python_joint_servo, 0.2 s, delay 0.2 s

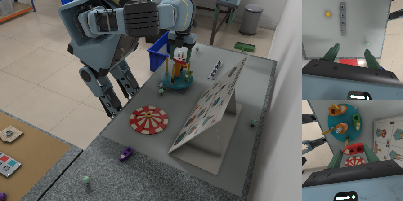R joints 135 23 -106 119 -76 75 -1, 375 -59 992, -1 0 -100, 100 4 -1, 65. L joints 127 70 -96 105 -70 90 -66, 449 350 1030, -6 -24 -97, -98 20 1, 77. Torso joints 434. Base. Camera 685 -930 1549, -35 66 -66, 88 47 0
right.servo_j([2.353, 0.407, -1.850, 2.081, -1.319, 1.303, -0.016])
right.gripper.move(0.065)
left.servo_j([2.217, 1.219, -1.668, 1.837, -1.226, 1.569, -1.144])
left.gripper.move(0.077)
torso.move(0.434)
base.move(0.000, 0.000, 0.000)

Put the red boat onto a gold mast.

right.servo_j([2.364, 0.469, -1.861, 2.184, -1.330, 1.293, 0.062])
right.gripper.move(0.055)
left.servo_j([2.230, 1.218, -1.689, 1.837, -1.224, 1.561, -1.147])
torso.move(0.435)
